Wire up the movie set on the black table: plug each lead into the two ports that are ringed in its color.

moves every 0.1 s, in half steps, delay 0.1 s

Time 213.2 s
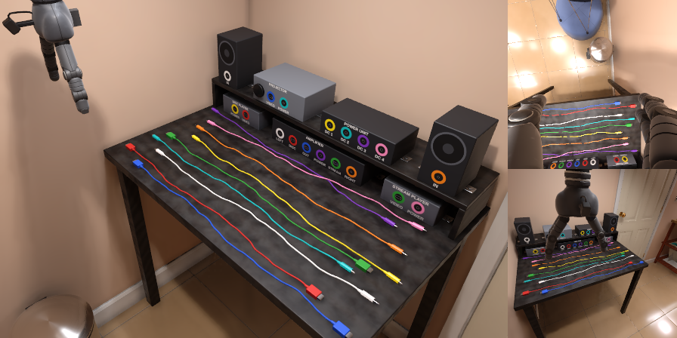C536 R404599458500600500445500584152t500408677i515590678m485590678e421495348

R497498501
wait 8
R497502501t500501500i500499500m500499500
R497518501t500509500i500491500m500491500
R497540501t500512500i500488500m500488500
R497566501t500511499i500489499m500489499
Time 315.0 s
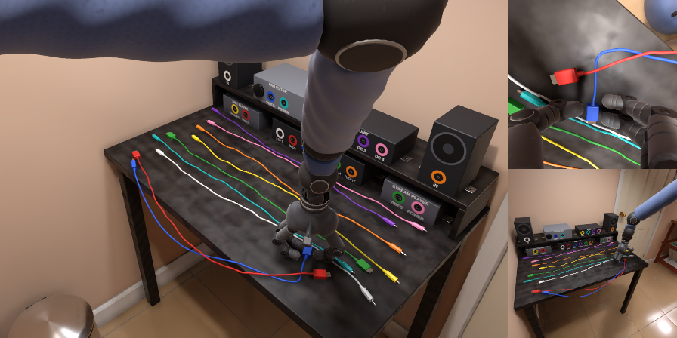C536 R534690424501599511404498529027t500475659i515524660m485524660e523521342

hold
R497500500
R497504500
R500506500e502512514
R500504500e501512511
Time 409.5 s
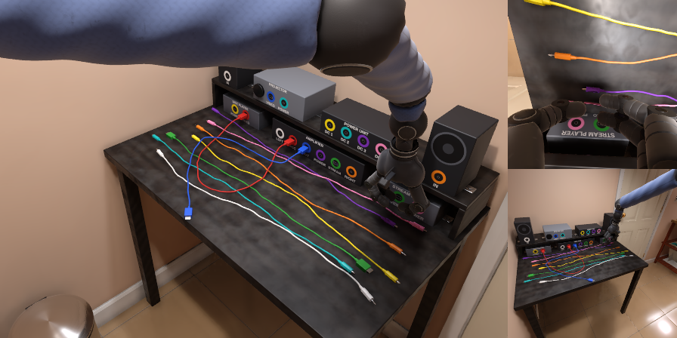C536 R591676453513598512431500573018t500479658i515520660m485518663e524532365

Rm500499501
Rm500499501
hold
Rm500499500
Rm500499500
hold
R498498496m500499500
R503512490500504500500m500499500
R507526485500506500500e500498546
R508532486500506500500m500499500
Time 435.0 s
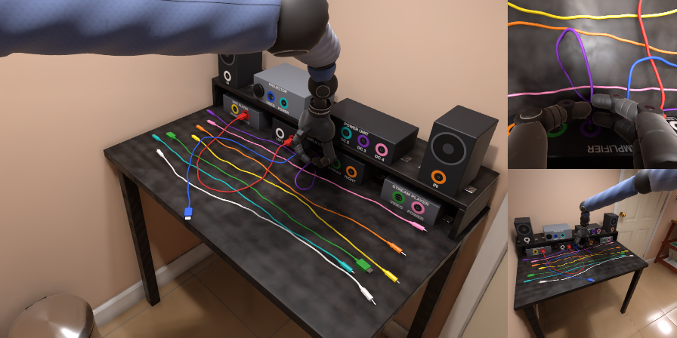C536 R546685511499600509431493572000t500486659i515507660m485511660e512546411

R502496501
R502494501
R503494502
R503494502
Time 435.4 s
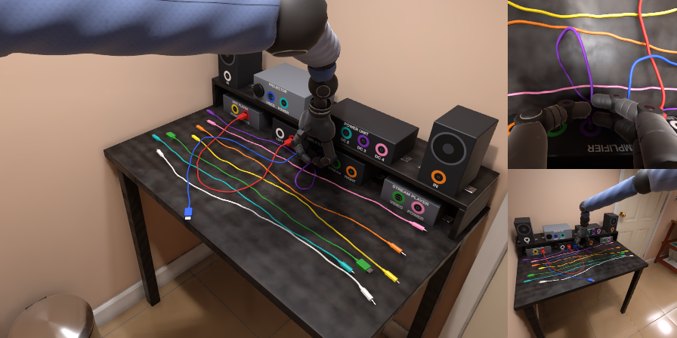C536 R546685511499600509431493572000t500486659i515507660m485511660e512546412

hold
hold
hold
R505494504
R508494506
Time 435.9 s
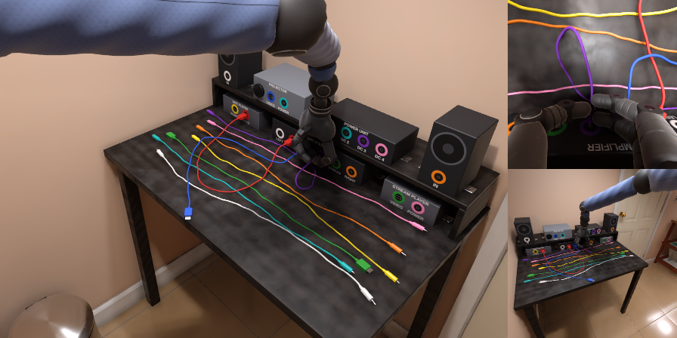C536 R546685512499600509431493572001t500486658i515507660m485511660e512546412

R509494507
R511492509
R514492511
R511494511
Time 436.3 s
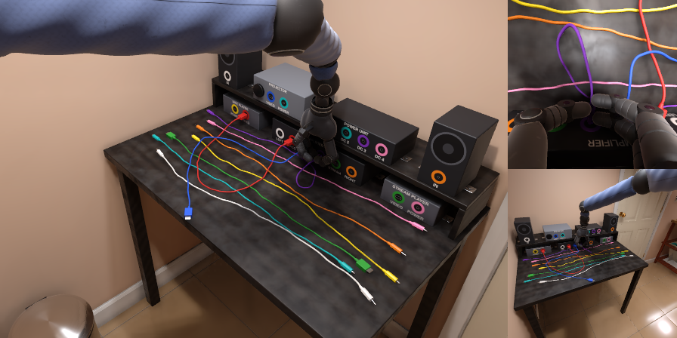C536 R547684513499600509431493572001t500486659i515508660m485511660e511547414

R513494513
R516494515
hold
hold
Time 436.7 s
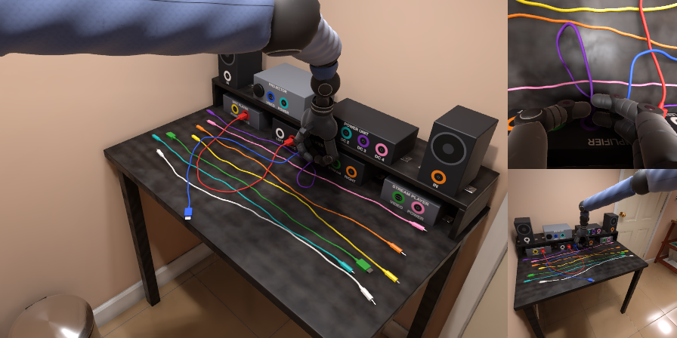C536 R548684513499600509431493572001t500486659i515508660m485511660e510547415

R513494510
R509494507
R506494505
R502494501
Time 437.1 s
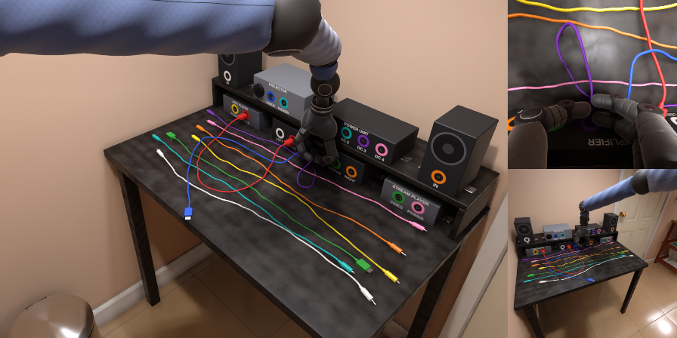C536 R548684513500600509431493572001t500486659i515508660m485511660e510547414

R502494501
R502494501
hold
hold
R497494498500500500500
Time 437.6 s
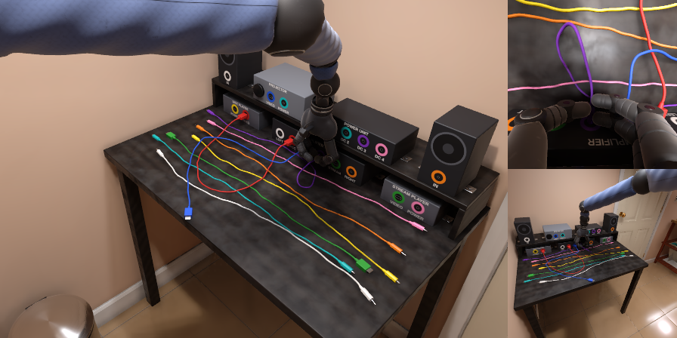C536 R548684513500600509431493572001t500486659i515508660m485511660e511547413

hold
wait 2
Rt500524483i500480487m500480487
Rt500518488i500486491m500485491
Rt500505495i500500496m500497496
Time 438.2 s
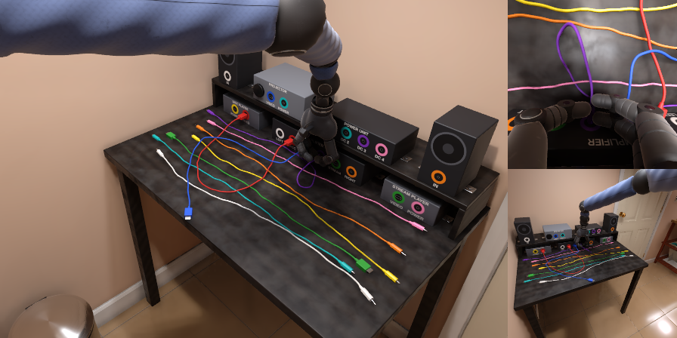C536 R547684513500600509431493572001t500486659i515508660m485511660e511546413

Rt500494500i500510499m500507499
Rt500492501i500512500m500508500
Rt500492501i500511501m500508500
Rt500496500i500505501m500506501
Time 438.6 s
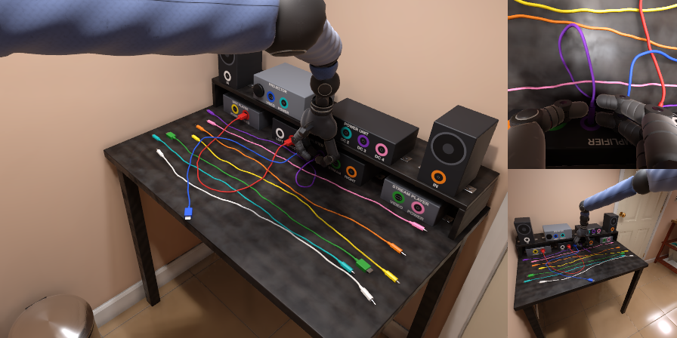C536 R547684512500600509431493572017t500479659i515519660m485519660e511546413

Rt500499500
R498494496i500499500m500503500
R496478492t500501500m500501500
R492460484500504500500
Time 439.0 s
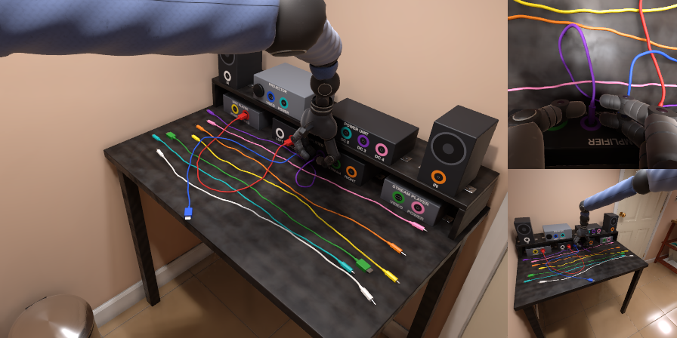C536 R547683512499600509431493572020t500478659i515520660m485522660e512545412

R491450460500514500500m500498500
R491448434500524500500m500497500
R499458420500532500500
R504474417500536500500
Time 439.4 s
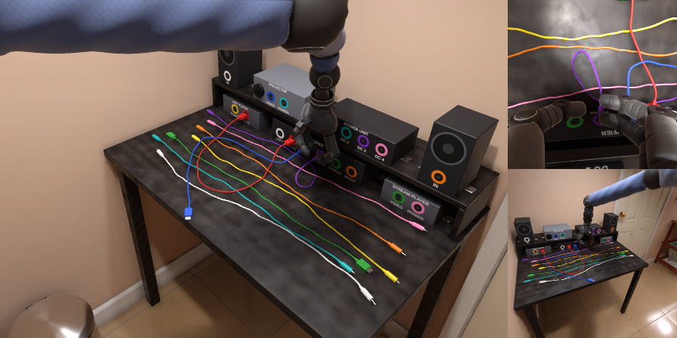C536 R546673500502600509444494582018t500479659i515520660m485520660e518538396

R509486421500536500500
R514492424498538499500
R517494427497538500500
R519496428497536500500
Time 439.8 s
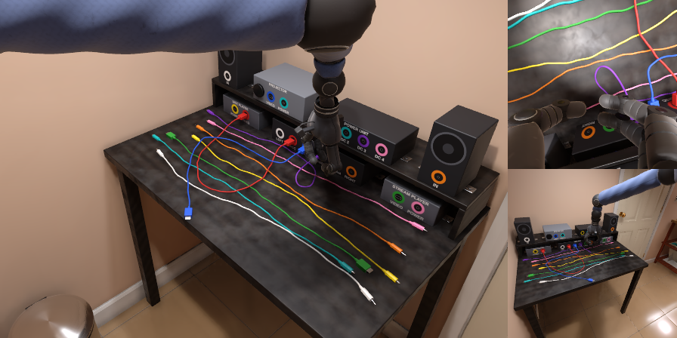C536 R549671485505600508466494594018t500479659i515519660m485520660e521534385

R519496428498536499500
R519494428498538499500
R519496428498538499500
R519496428497538500500
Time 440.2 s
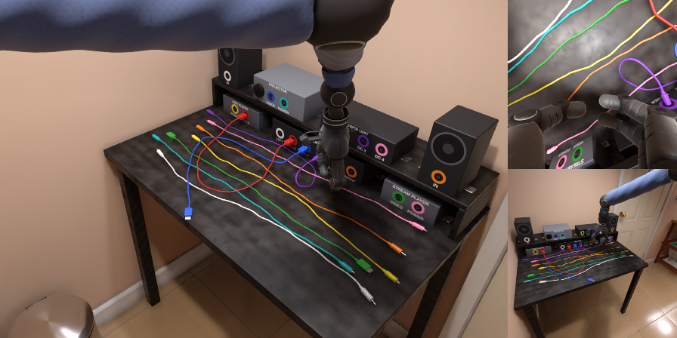C536 R554671468508600504498496600018t500479659i515519660m485520660e523528373

R517496427497538500500
R517496427498536499500e504492465
R515496426500536500500e503496461
R514496424499538502500
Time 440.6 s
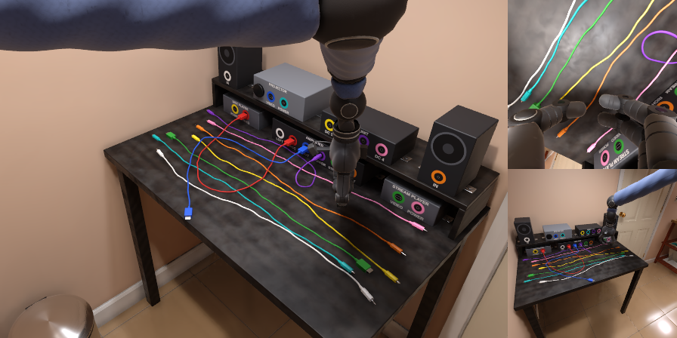C536 R558671454509600501523497597018t500479659i515519660m485520660e524525366

R514498424497538500500
R514498424497536500500
R514498424497536500500
R515498426498538499500
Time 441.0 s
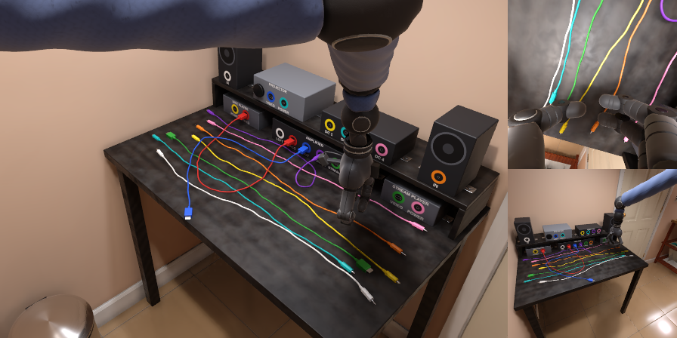C536 R562671437508600497549498587018t500479659i515519660m485520660e524522356

R515498426498538499500
R514500424497536500500
R513506432499534502500
R512512440499530502500e500508487
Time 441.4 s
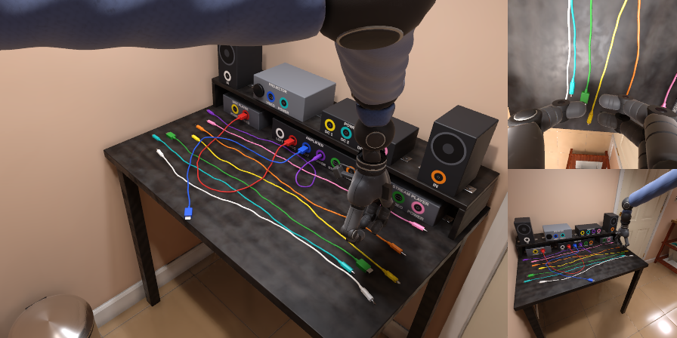C536 R566673419507600493574500567018t500479659i515519660m485520660e523517347

R507518459499520502500
R502522481500508500500
R499514494498502499500
hold
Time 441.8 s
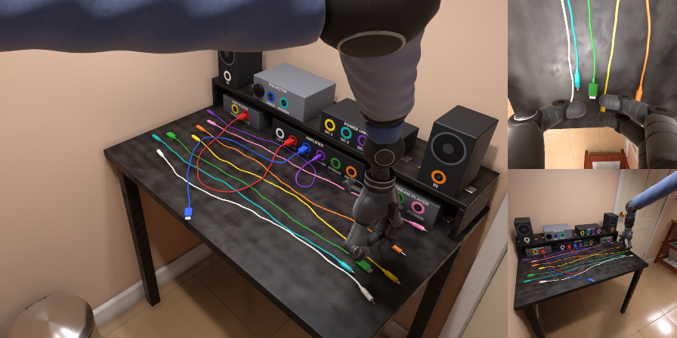C536 R567677414506600492580500560018t500479659i515519660m485520660e523519346

hold
hold
hold
hold
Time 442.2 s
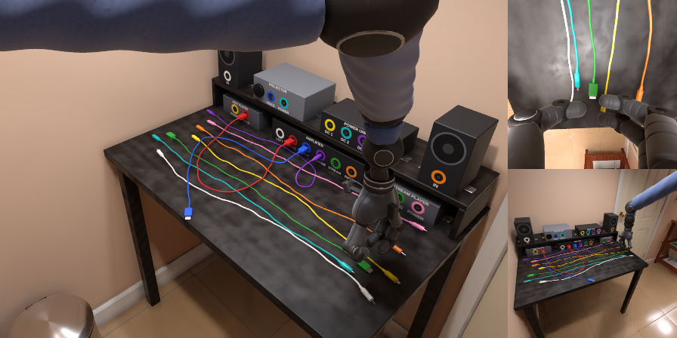C536 R567677414506599492580500560018t500479659i515519660m485520660e523519346

R498498499
hold
R497500500
hold
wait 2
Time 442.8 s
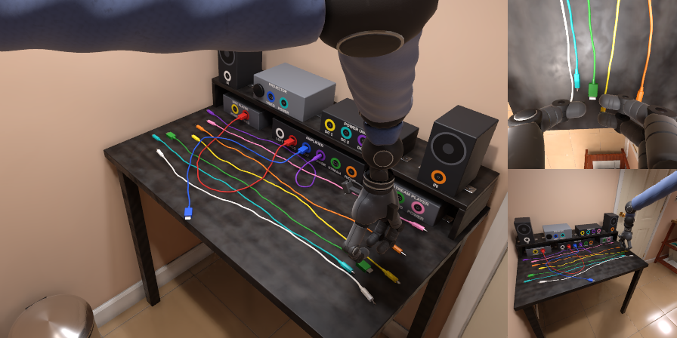C536 R567678414506599492580500560018t500479659i515519660m485520660e523519347

Rm500488503
hold
Rm500489503
Rm500497505
Rm500501506
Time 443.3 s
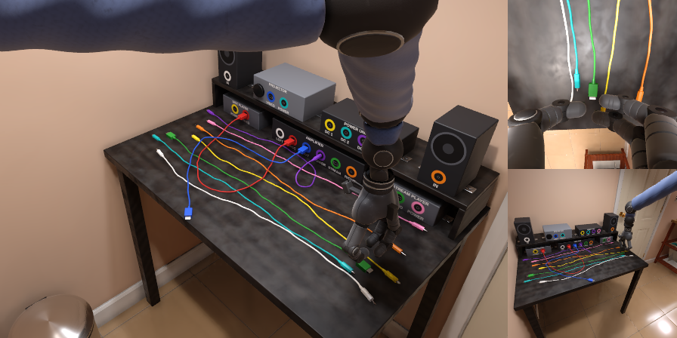C536 R567678414506599492580500560013t500479659i515519660m485509663e523519347

Rm500504506
Rm500506506
Rm500507506
Rm500507506
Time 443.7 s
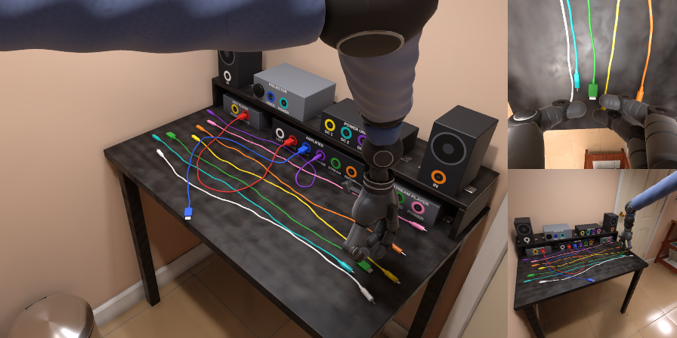C536 R567678414506599492580500560014t500479659i515519660m485512671e523519347

Rm500506505
hold
hold
hold
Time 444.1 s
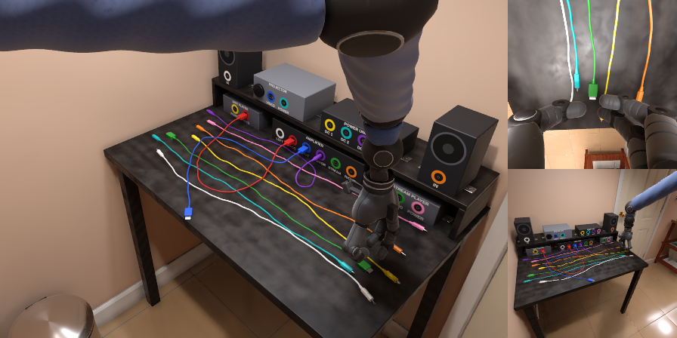C536 R567678414506599492580500560018t500479658i515519660m485521678e523519347

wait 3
R482500496
R467504494
R453512491
R448520492
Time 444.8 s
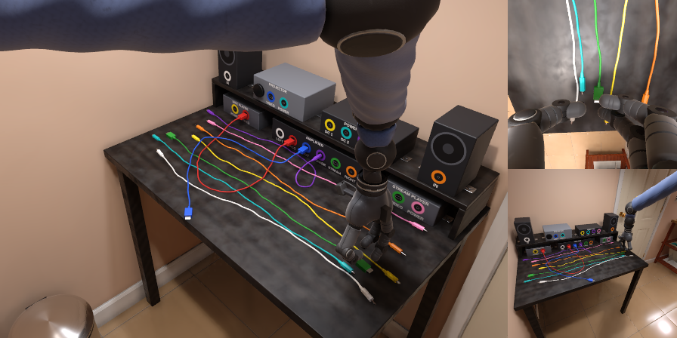C536 R562679413506599491580500560018t500479658i515519660m485521678e523519346

R458524495
R475524496
R490522497
R498516499
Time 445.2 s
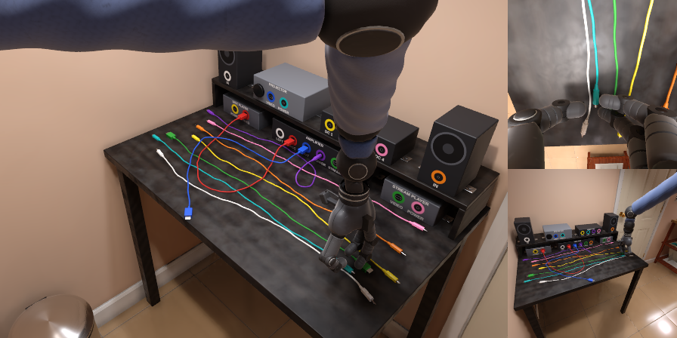C536 R555685412506599491580500560018t500479658i515519660m485521678e523519348

R506508505
R513500510
R514498514
R517496514m500501500
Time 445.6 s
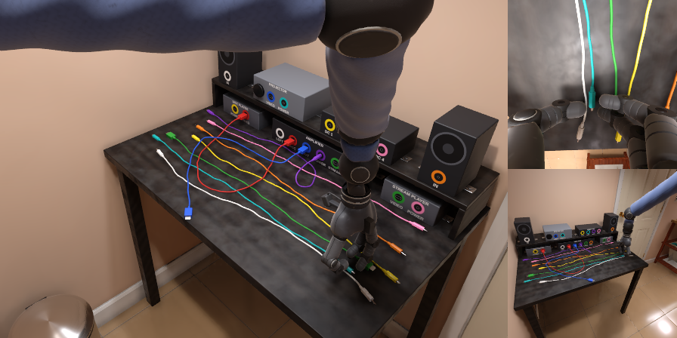C536 R557687414506599492580501560018t500479658i515519660m485520678e523520350

R519496512
R517496514
R517496514
R516496512
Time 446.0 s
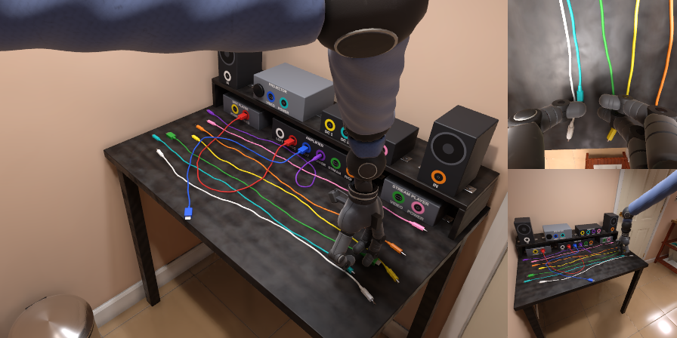C536 R562687418506599491580501560018t500479659i515519660m485520678e524522354

R509496507
Rm500501500
hold
hold
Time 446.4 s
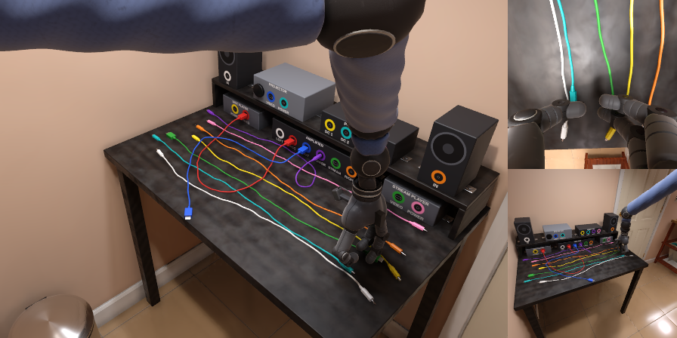C536 R563687419506599491580501560018t500479659i515519660m485521678e524523355

hold
R498484499t500496500i500504500m500518495
R501468498m500513482
R511456499m500510483e500500484
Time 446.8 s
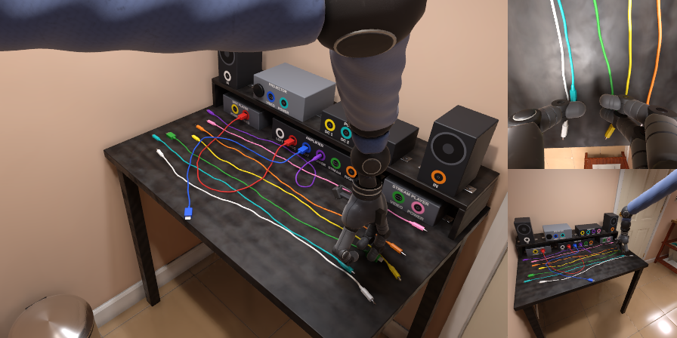C536 R564685419506599492580500560025t500477659i515521660m485528675e524522354

R520452503m500500489
R535466504m500493497
R541484507m500494499
R534496509m500495500
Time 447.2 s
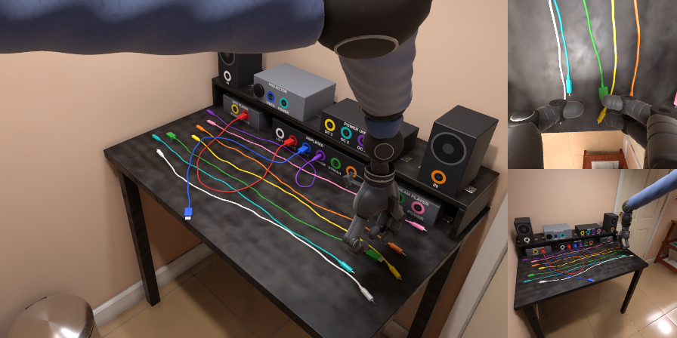C536 R571677420506600492580501560028t500475658i515523660m485527660e524521352

R522498505i500499500m500500499
Rt500504498i500496499m500497499
R498496499t500500499i500499500m500499500
R497496498t500504498i500497499m500495499
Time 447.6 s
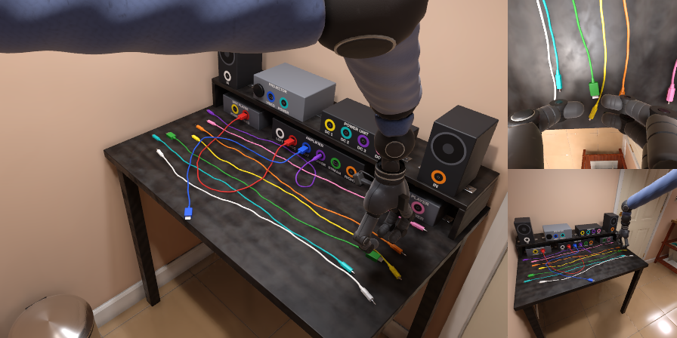C536 R574677421506599491580501560024t500477657i515521659m485525659e524522354

Rt500498502i500502501m500499501
Rt500498502
hold
Rt500499500
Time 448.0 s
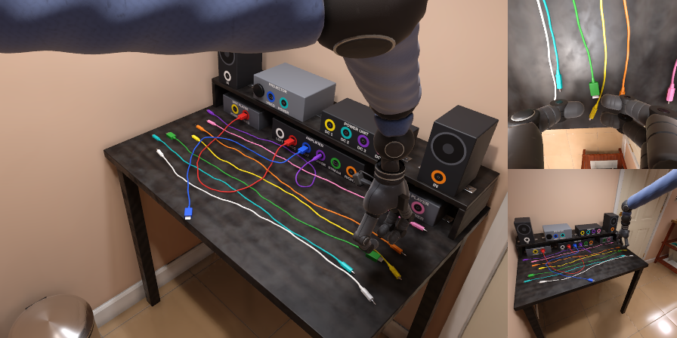C536 R574677421506599492580500560025t500475659i515523660m485524660e524522354

Ri500501500
hold
R495504503504494501500
R491512508506486502500
R490522513508480503500
R489532517510476503500
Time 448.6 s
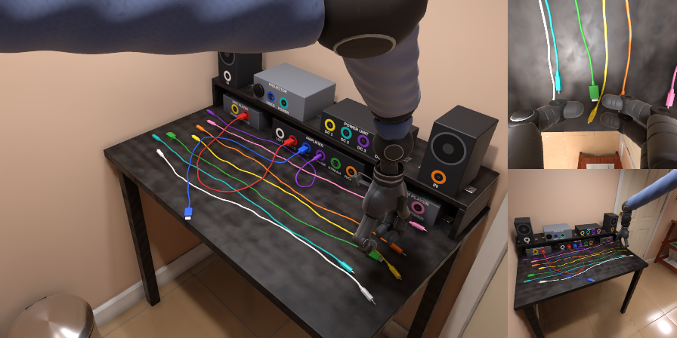C536 R573679422505600494577500564026t500475659i515524660m485524660e524522354

R489538514510480503500
R491538508508486503500
R495530503503492502500
R498520503
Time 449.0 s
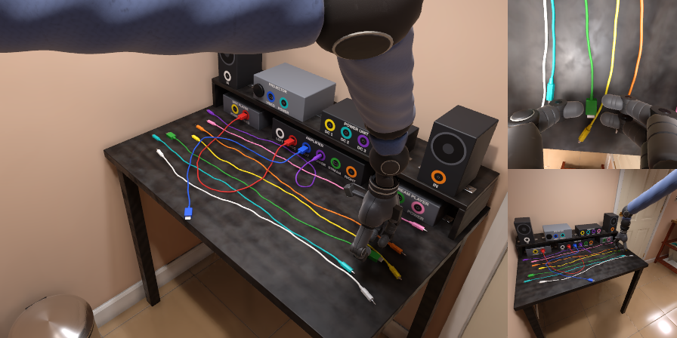C536 R571688426503600501566498575026t500475659i515524660m485524660e524525359

R503510502503500500500
R508502506501500498500
R507500508497500495500
R503500510493500492500
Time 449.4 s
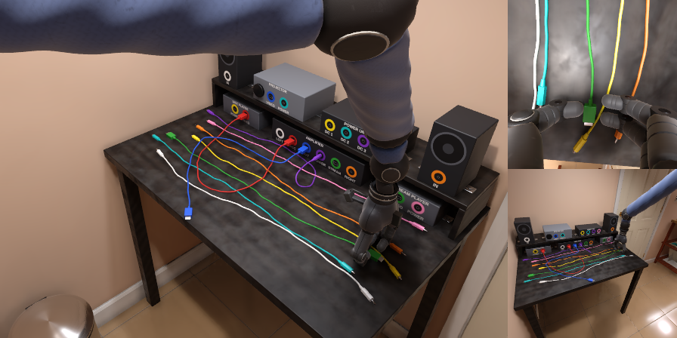C536 R572691427503600501566497575026t500475659i515523660m485524660e524526361

R499500507492500491500
R497500500492500491500
hold
R497500498i500503502
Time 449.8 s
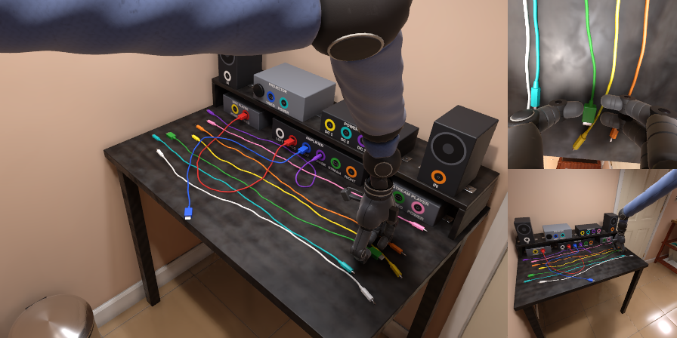C536 R573691428509600496566497575025t500475659i515522659m485524660e524527364

R497500498498500499500
hold
Ri500504503
R498500499
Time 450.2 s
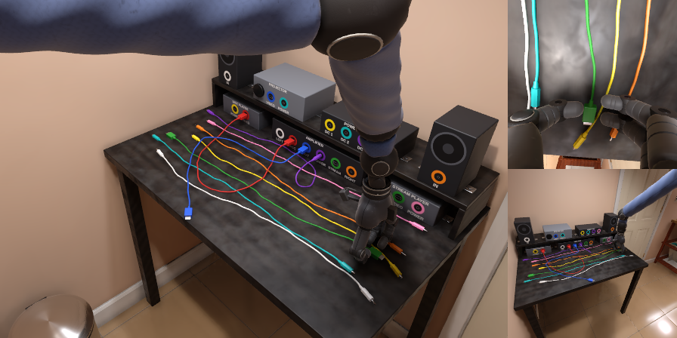C536 R573691428510599496566497575025t500475659i515522659m485524660e524527364

hold
hold
Rt500504500i500499503m500496500
Rt500505500i500497502m500495500
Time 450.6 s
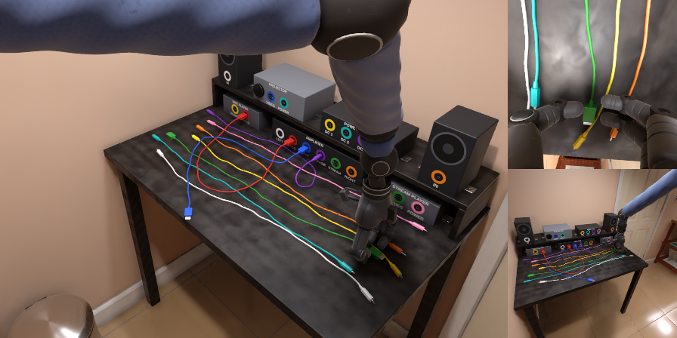C536 R573691428510599496566497575025t500475659i515522659m485524660e524527364

Rt500505500i500497501m500495500
Rt500504500i500496501m500495500
Rt500503500i500501501m500495500
Rt500498500m500498500
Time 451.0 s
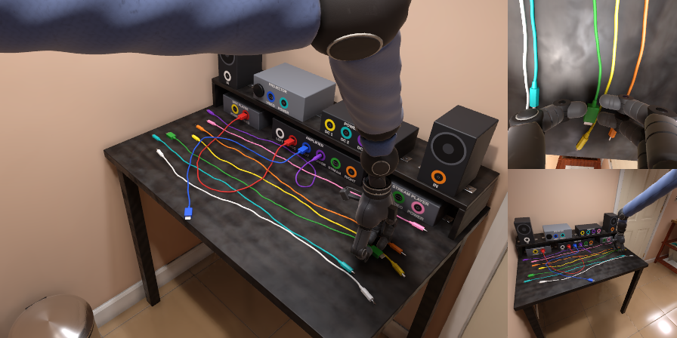C536 R573691429510599496566497575016t500481659i515520659m485518661e524527364

Rt500504497i500495499m500495497
Rt500511493i500490496m500490494
Rt500516490i500486494m500486492
R495494496t500515491m500486493
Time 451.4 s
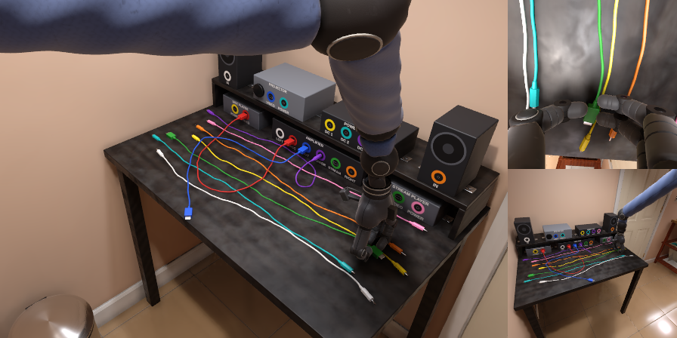C536 R573691429510599496566497575012t500482658i515515657m485517660e524527364

R497484498i500491496
R497474498t500515491i500492497m500485493
R498468496t500516492
R498470496i500492497m500483492
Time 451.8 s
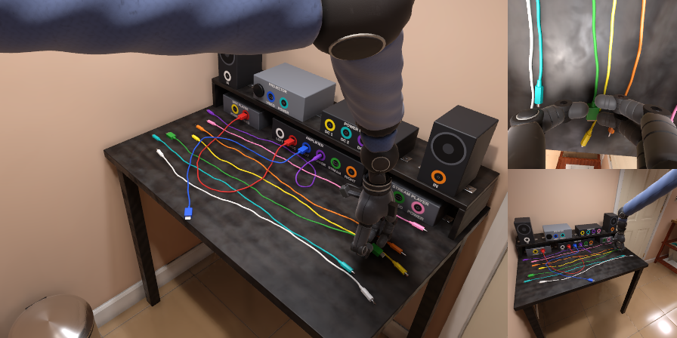C536 R573687428510599495565497576010t500483658i515513658m485518661e524525361

R498476499t500516491i500491495
R498486499
Ri500489494m500481490
hold
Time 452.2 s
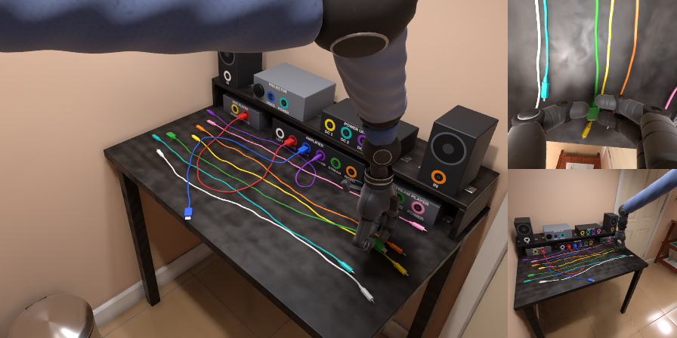C536 R573684428510599495566497576009t500484658i515513658m485518662e524525360

R497496498
R497494500
R500486513500496500500
R505480532500488500500
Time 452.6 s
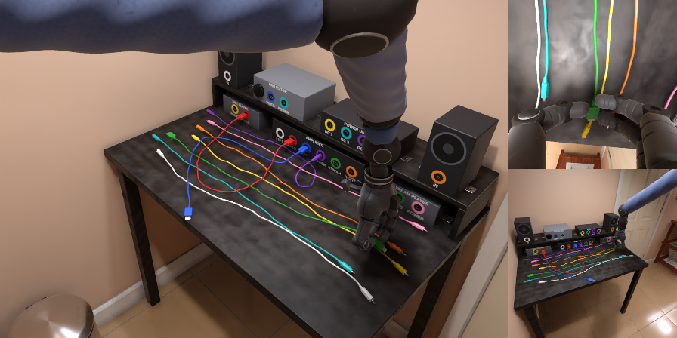C536 R573683430510599495565497576009t500484658i515513659m485518662e524525360

R510484559500478500500
R514494582500470500500
R519506592500468500500
R522516581500470500500
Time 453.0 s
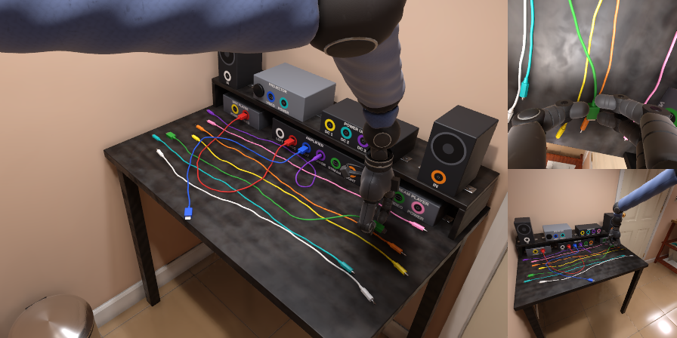C536 R576682444510599497550498586009t500484658i515513659m485518662e523528368

R520522552501480498500
R517526521500490497500
R513522500
R507514495
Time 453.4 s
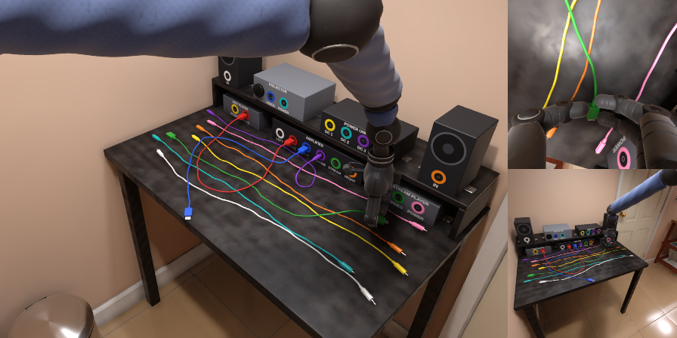C536 R581689453510599498539498592009t500484658i515513659m485518662e522535382

R501504496
R500502497
hold
R500502497502500501500
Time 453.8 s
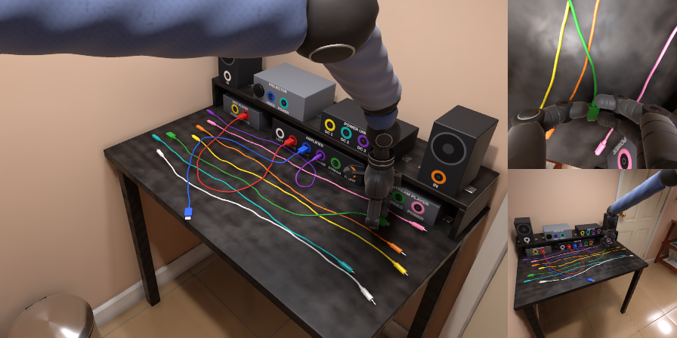C536 R581689453511599498539498592009t500484658i515513659m485518662e521536382

hold
hold
R498496499500500500500
hold
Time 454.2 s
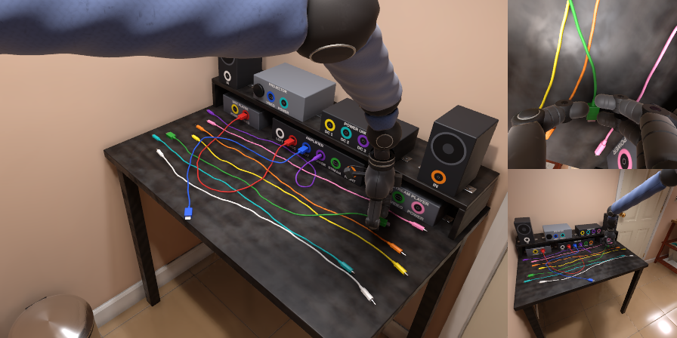C536 R582689453511599498538497592009t500484659i515513659m485518661e522535382

hold
hold
R497494498500500500500
hold
